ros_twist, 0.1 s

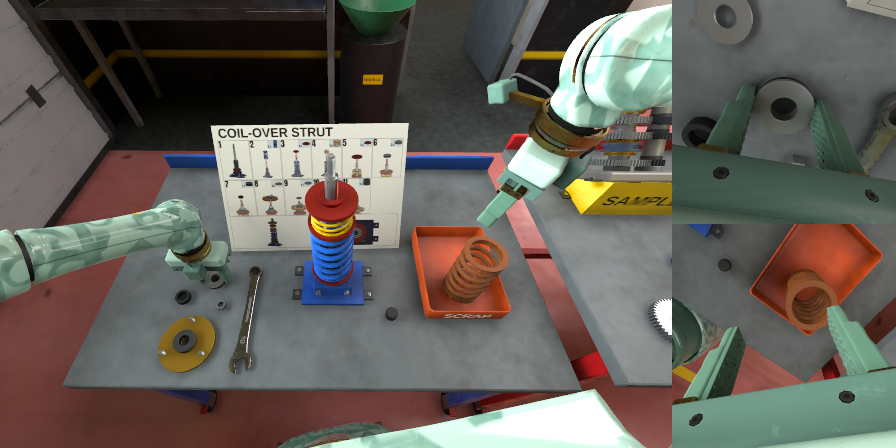R 394 -303 308, 9 7 -99, 64 -77 0, 70. L 510 210 14, 1 0 -100, -17 -99 0, 47. Base. Head -10 53. Camera 149 -13 640, 59 -11 -80, -17 -98 0

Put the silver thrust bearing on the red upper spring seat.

right_twist: {linear: {x: 0.000, y: 0.000, z: 0.000}, angular: {x: 0.00, y: 0.00, z: 0.00}}
right_gripper: {position: 0.070}
left_twist: {linear: {x: -0.002, y: -0.006, z: 0.001}, angular: {x: 0.00, y: 0.02, z: 0.00}}
left_gripper: {position: 0.037}
cmd_vel: {linear: {x: 0.000, y: 0.000}, angular: {z: 0.00}}
head: {pan: 0.00, tilt: 0.00}
